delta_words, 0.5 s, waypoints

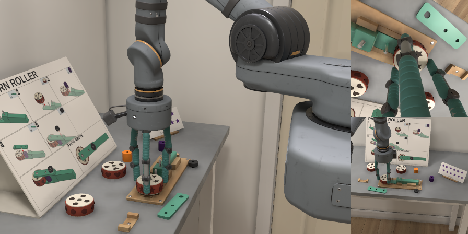R -55 478 972, 0 100 0, 81 0 -59, 62. Camera 519, 0 32 95, 100 -1 0

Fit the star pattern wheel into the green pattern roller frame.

R down 4 tipaway 0 close 5
